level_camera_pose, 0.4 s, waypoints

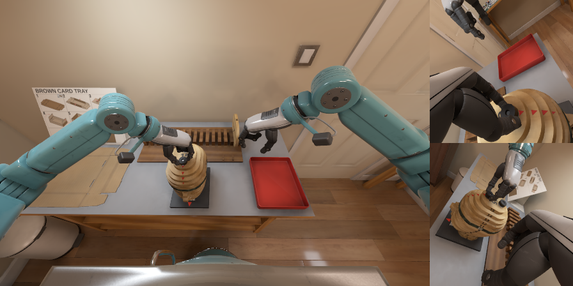R 115 329 273, 0 100 0, -94 0 35, 27, tips 15 18 124, 15 76 126, 6 44 74. L -105 383 268, -1 100 0, -94 -1 -33, 10, tips 23 -30 124, 17 -64 126, 7 -45 63. Base. Head 0 49. Camera 621, 0 75 66, 100 0 0
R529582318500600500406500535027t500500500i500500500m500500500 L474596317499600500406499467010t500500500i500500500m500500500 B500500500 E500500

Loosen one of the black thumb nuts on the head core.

R529582318500600500406499535027m500500499 L474596316500600500454500411000t500483495i500515495
